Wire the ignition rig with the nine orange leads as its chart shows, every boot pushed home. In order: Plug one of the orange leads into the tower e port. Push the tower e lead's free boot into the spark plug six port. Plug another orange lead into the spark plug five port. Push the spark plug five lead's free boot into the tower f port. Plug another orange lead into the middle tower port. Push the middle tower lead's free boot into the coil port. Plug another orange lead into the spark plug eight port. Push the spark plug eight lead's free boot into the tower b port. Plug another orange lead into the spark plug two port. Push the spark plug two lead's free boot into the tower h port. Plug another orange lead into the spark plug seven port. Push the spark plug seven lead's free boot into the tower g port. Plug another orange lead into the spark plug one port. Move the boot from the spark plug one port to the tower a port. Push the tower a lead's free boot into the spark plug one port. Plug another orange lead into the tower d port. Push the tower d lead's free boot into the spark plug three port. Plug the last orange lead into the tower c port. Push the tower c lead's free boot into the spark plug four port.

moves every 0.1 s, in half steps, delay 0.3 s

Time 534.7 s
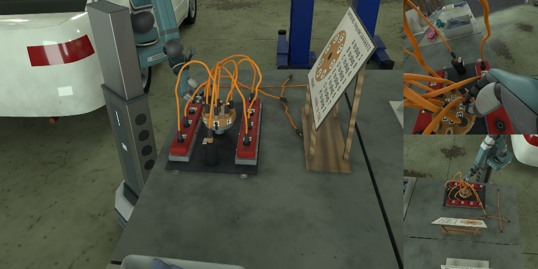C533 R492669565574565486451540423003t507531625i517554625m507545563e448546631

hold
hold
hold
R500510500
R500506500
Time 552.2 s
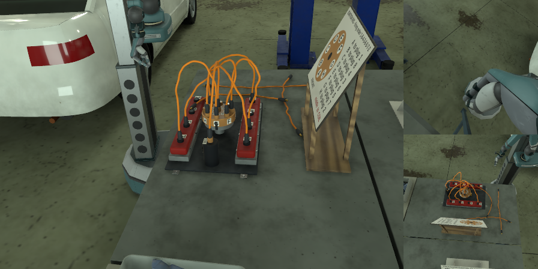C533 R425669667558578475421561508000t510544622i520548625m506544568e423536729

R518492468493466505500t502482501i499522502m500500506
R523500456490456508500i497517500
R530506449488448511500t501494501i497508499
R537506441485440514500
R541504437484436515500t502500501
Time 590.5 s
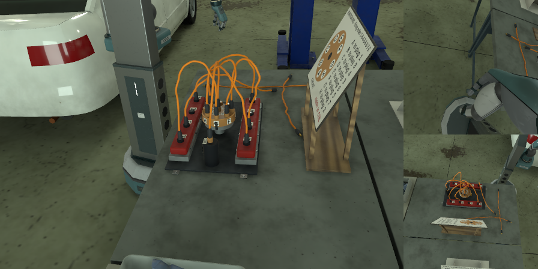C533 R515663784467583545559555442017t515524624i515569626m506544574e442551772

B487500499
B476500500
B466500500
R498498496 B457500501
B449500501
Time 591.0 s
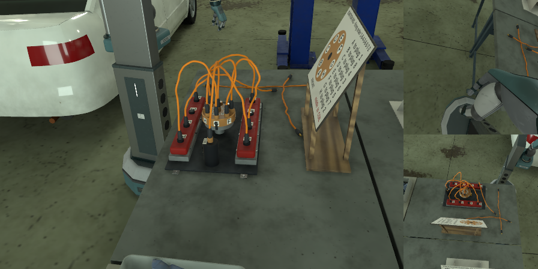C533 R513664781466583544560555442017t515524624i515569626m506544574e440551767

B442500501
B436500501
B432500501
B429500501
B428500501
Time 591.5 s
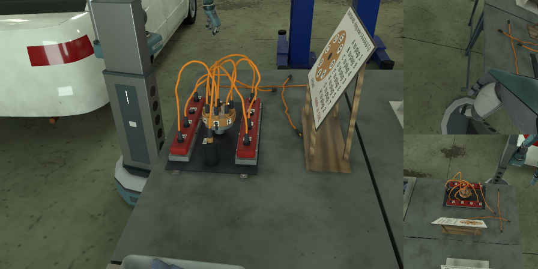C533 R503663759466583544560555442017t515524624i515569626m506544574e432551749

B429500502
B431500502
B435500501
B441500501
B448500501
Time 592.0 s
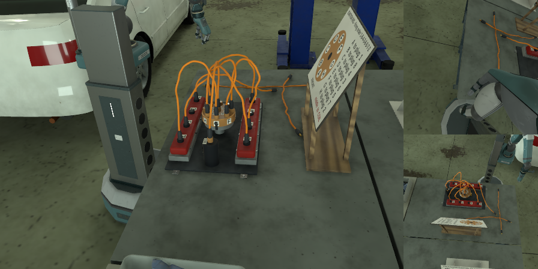C533 R489663726466583544560555443017t515524624i515569626m506544574e417551716

B455500501
B464500501
B474500500
B484500500
B494500498
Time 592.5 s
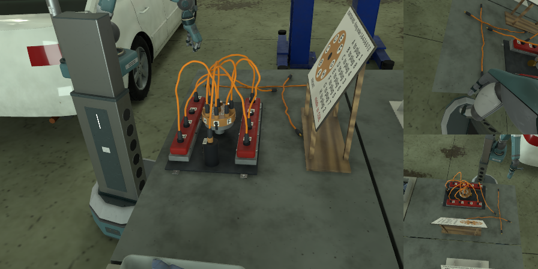C533 R477663699466583544561555443017t515524624i515569626m506544574e404551685

B499500488
B501500472
B500500454
R500500497 B500500441
B500500433
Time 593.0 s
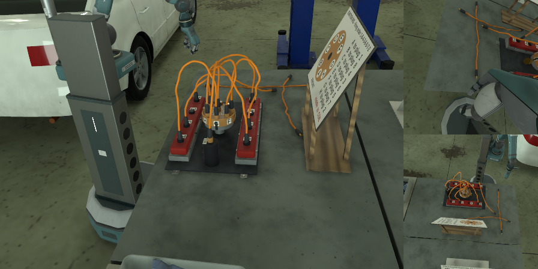C533 R476663694466583544559555442017t515524624i515569626m506544574e403551681

R501500499 B500500430
B500500434
B500500442
B500500455
R500500503 B500500472
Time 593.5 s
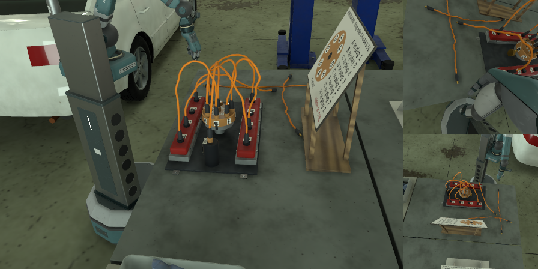C533 R480663670477583551545555430017t515524624i515569626m506544574e405551674

hold
R500500503
R499500501
hold
hold
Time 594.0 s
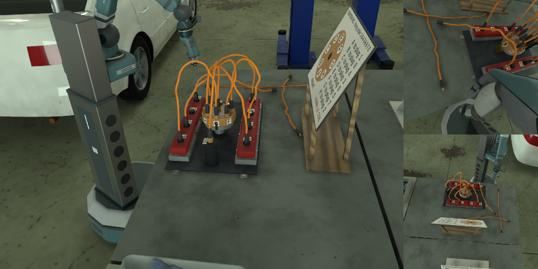C533 R480663658483583553537555425017t515524624i515569626m506544574e406551670

R492504488498504496500
R486508474497510489500
R478512456495518482500
R474516439493526478500
R469522421490532472500
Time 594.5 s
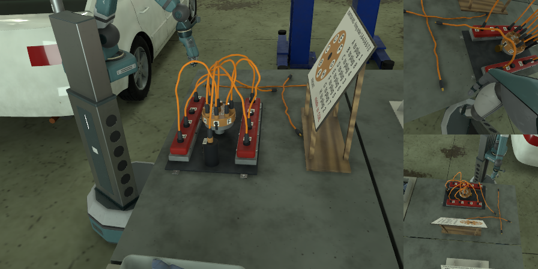C533 R479664656485584553537554424017t515524624i515569626m506544574e406551670

R468526404487536467500
R469532388482538463500
R472536381479538460500
R480536385478534462500
R487534394477528466500
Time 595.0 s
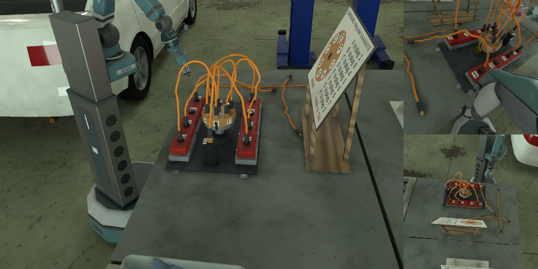C533 R473669638519587545527540412017t515524624i515569626m506544574e399549668

R494530411480522471500
R500524428482516475500
R504518447486510482500
R505512464489506488500
R505506480493502493500
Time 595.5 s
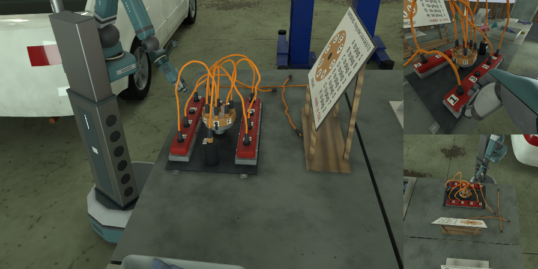C533 R473678611555581519511516402017t515524624i515569626m506544574e407554655

hold
hold
hold
hold
hold
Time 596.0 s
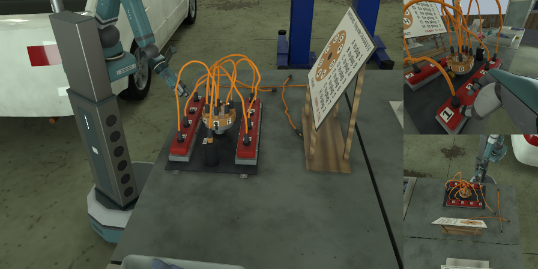C533 R474679606560579514510510401017t515524624i515569626m506544574e411557651

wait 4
R501500499
hold
hold
hold
R507508501497498497500
R517514505494498492500
R529520507492496488500
R536520508489494488500
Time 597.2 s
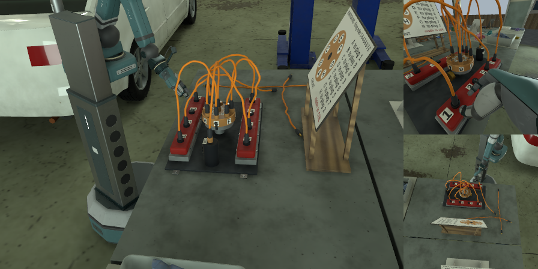C533 R474680605560579514510510401017t515524624i515569626m506544574e411557650

R532514507491494489500
R524508506494496492500
R513504504
hold
hold
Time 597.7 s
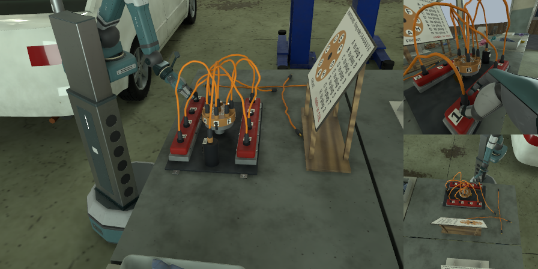C533 R482684607567574511515501401017t515524624i515569626m506544574e420563645

hold
Rt500504500i500494500
hold
Rt500504500i500494500
Rt500504500i501494500
Rt500504500i501494500
Rt500504500i500498499
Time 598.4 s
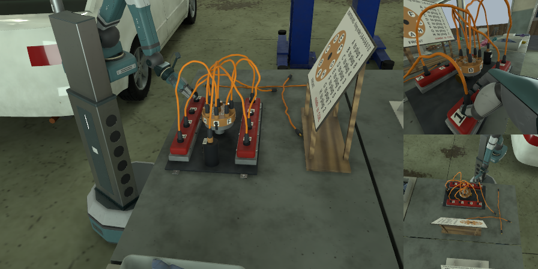C533 R482684607567573511515501401012t515528624i515565626m506544574e421563645

Rt500504500i500499499
R501500501t500504500
Rt500499500
Rt501510497i502487496m500500499
Rt502522491i504475490m500500497
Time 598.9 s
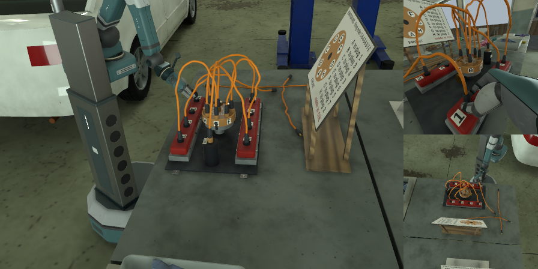C533 R483684607567573511515501401005t515533624i515562626m506544574e421563645

Rt504531486i507468484
Ri506469485m500500497
Rm500500497
Rm500500497
Rm500500497
Rm500500497
hold
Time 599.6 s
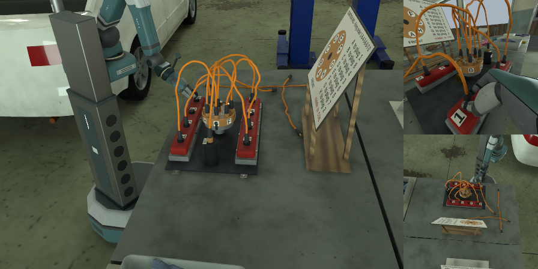C533 R483684607567573511515501401002t516535624i516560625m507544569e421563645

Rm500500497
hold
Rm500500497
hold
hold
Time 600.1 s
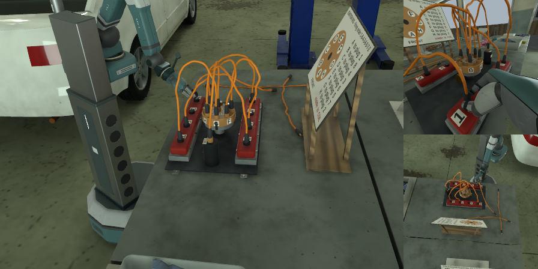C533 R483684607567573511515501401002t516535624i516560625m507544566e421563645

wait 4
R501496501497498500500
R501492501
R501490501
hold
R500490500
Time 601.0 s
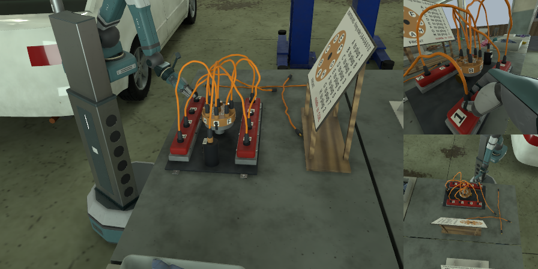C533 R483684607567574511516500401002t515535624i516560625m507544563e421563645

R500488500
R499488501
R499488501
R500488500
R497488500
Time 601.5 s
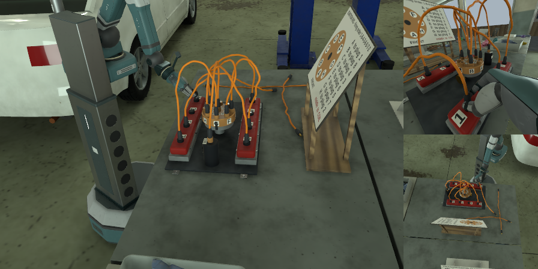C533 R483683607567574511516500401002t513535624i516560625m507544563e420563646

R497492500
R500492500
R500490500
R500486500
R499486501
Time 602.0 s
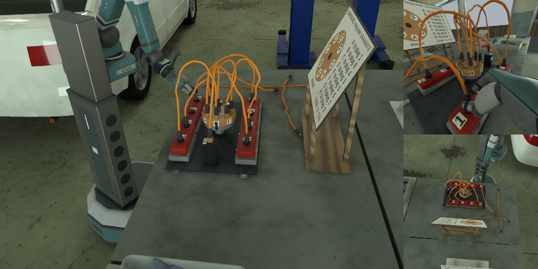C533 R483680607567573510516500401002t514535624i516560625m507544563e418561647

R499486501
R500488500t506529486i506469484m500501499
R500492500
hold
hold
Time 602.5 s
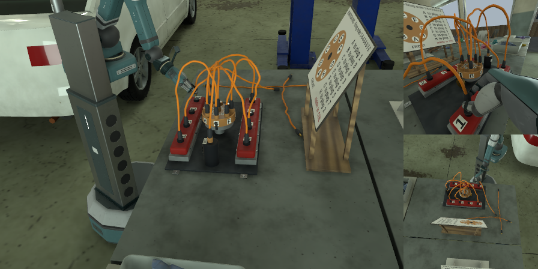C533 R483677607567573510516500401002t514535623i516560625m507544563e415559650

hold
hold
hold
hold
hold
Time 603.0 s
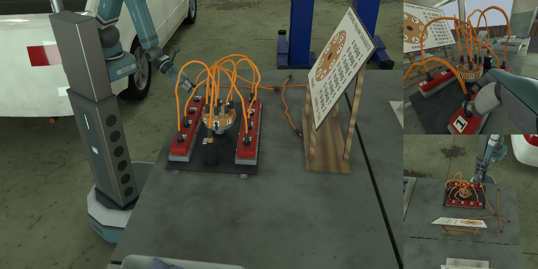C533 R483676607567573510516500401002t515535623i516560625m507545562e415558650

hold
hold
hold
R501498499
R500486494501502501500
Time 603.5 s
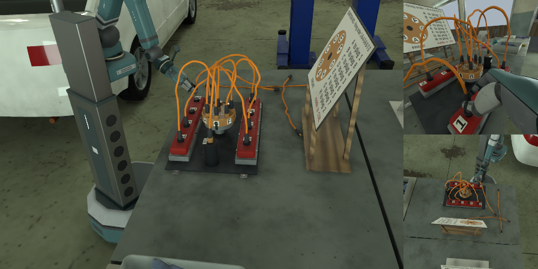C533 R483676607567573510516500401002t515535623i516560625m507545562e415558650

R498474487504504504500
R496460475507506507500
R495450463509508508500
R499450450509510508500
R503456440509510508500
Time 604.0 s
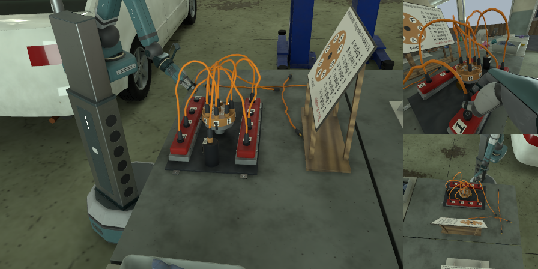C533 R482672604566575511513503401002t515535623i516560625m507545562e410556653

R506466433507510507500
R509474427505510507500
R513486426502508504500
R519494425500508500500
R523504429497506497500
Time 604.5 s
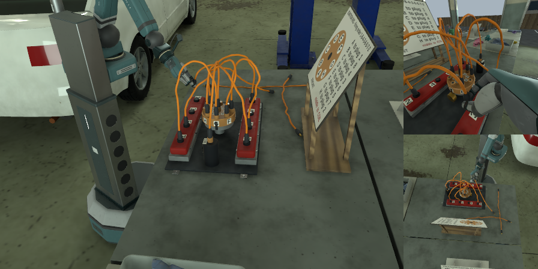C533 R483662591562578511505510401002t515535623i516560625m507545562e405553654

R525510431494504495500
R526516438490504493500
R525520445487502491500t506529487
R518524462487502488500t504531486i506468484
R509522478488502489500
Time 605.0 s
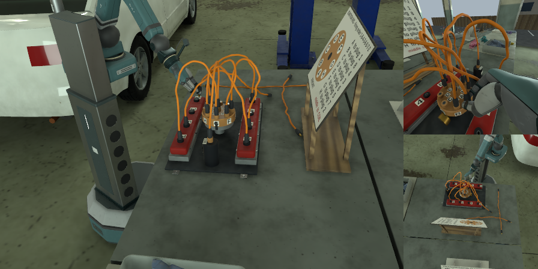C533 R489662573563578506500508400002t515535623i516560625m507545562e410558646

R502512491
R500504497
hold
hold
hold
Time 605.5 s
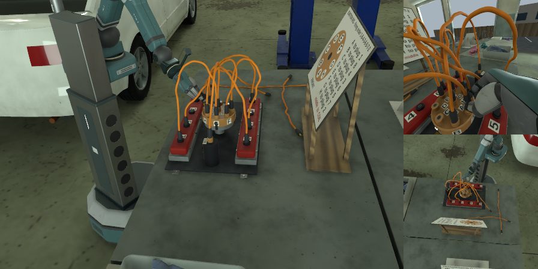C533 R492666565568573499499500400002t512535623i517560625m507545562e416564638

hold
hold
hold
hold
hold
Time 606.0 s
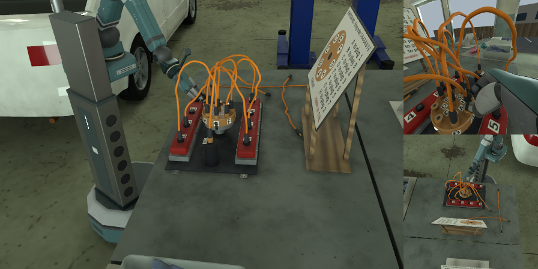C533 R492666565568573499499500400002t511536623i517559625m507545562e416564638

hold
hold
hold
hold
hold
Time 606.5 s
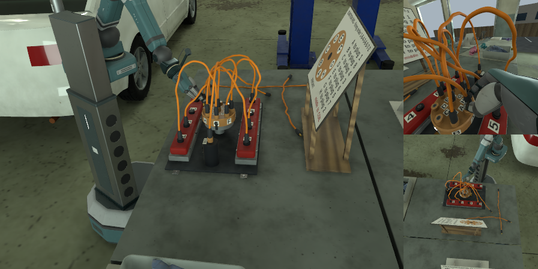C533 R492666565568573499499500400002t510536623i517559625m507545562e416564638

hold
R504506501508504497500
R506512503515508495500
R506512503511506497500
R503508503
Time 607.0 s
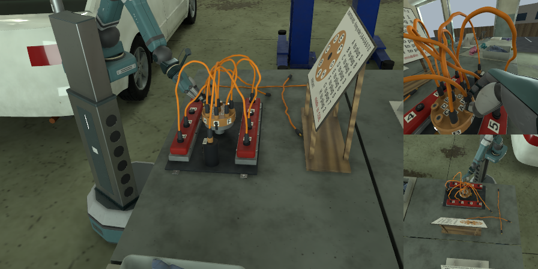C533 R492667565569573500498502400002t510536623i517559625m507545562e416564638

R501506501
R501506501
hold
R500504500
R500506500
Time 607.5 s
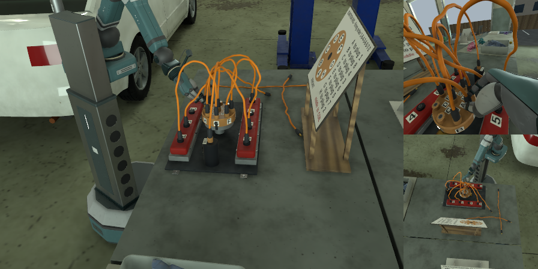C533 R493669566570572501495506400002t510536623i517559625m507545562e417565637

R501508501
R501508501
hold
R500508500
hold
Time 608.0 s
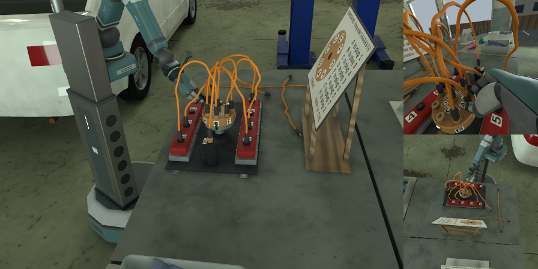C533 R493670566570572501495506400002t511535623i517559625m507545562e417566637

hold
R501504501
R501500501
R501496501
R501494501
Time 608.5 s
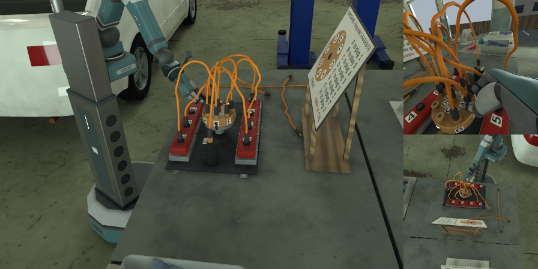C533 R493670566570572501495506400002t511535623i517559625m507545562e417566637

R501490501
R503488500
hold
R500496500
hold
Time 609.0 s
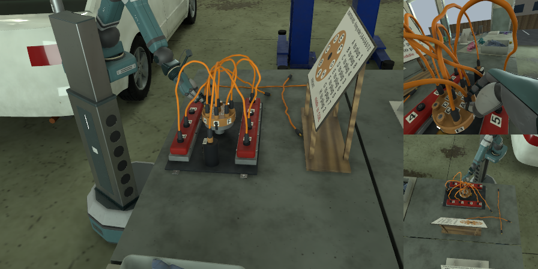C533 R493668566570572501495506400002t510536623i517559625m507545562e416565638

hold
hold
R503500500
hold
hold
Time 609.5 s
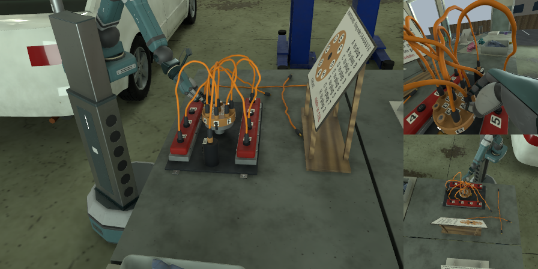C533 R493667566570572501495506400002t510536623i517559625m507545562e416565638

hold
hold
hold
hold
hold
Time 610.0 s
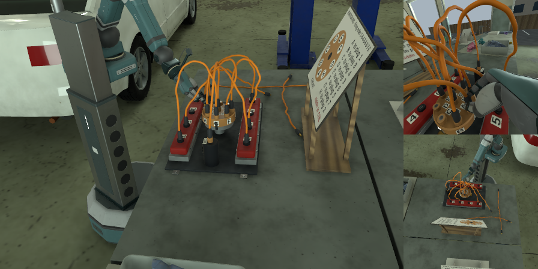C533 R493667566570572501495506400001t510536623i517559625m507545562e416565638

R499504501504502501500
R499506501507504501500
R499508501506502500500
R501508501
R501508501
hold
R500504500
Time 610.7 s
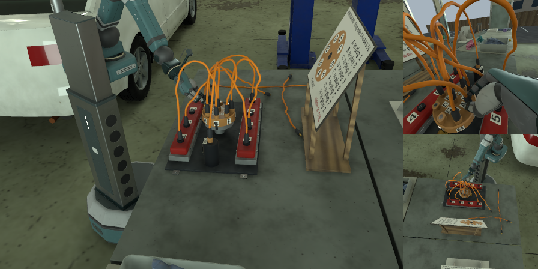C533 R493669566570572502493510401001t509536623i517559625m507545562e417565638

R500506500
R501506501
R501506501
R500506500
hold
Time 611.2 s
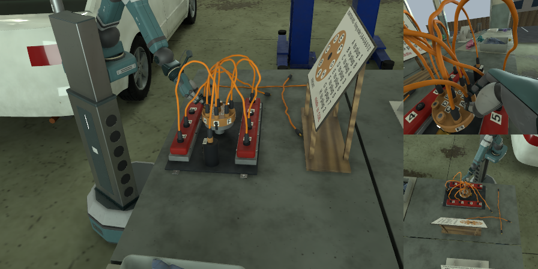C533 R493670566570572502493509401002t510535623i517559625m507545562e417566637

hold
R500506497
R500506494t508529487i504470485
R500508494
R500510497t508529488i504472486
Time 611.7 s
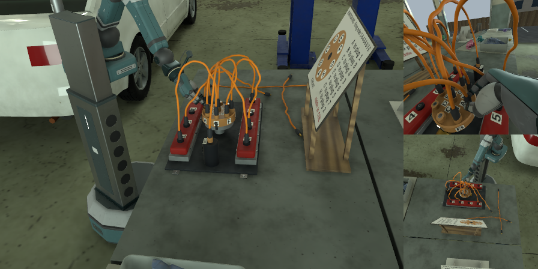C533 R493670566570571502493509401002t510535623i517559625m507545562e417566637

R500512500
R499516499503500500500t507529488
R499518499i504473487
R501518501
R500520503
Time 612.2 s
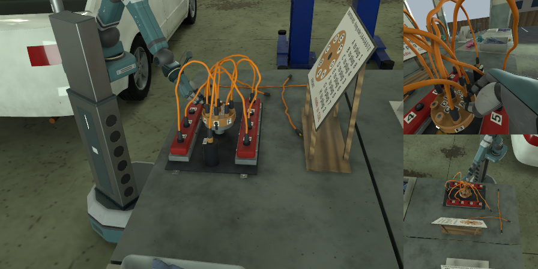C533 R493671565570571502493509401002t511534624i517558625m507545562e417566636

R500522503
hold
hold
hold
hold
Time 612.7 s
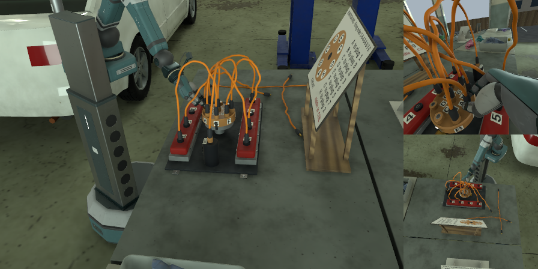C533 R493671565570571501493509401003t513534624i517558625m507545562e418567636

hold
R501514501
R503510500
R503506500
R501502501
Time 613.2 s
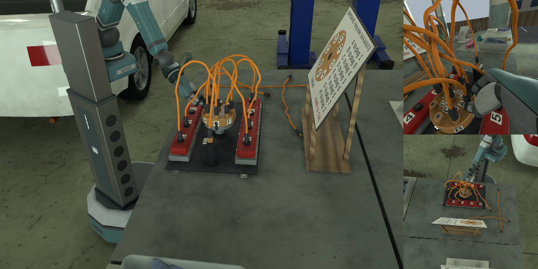C533 R493672565570571501493509401003t513534624i517558625m507545562e418567636

R501500501
R501500501
hold
hold
R501500499
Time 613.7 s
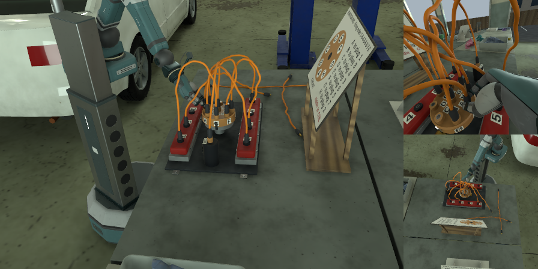C533 R493671565570571502493510401003t512534624i516558625m507545562e418567636

hold
R500500497
R501504499
R501506499
R500510500
R500514500
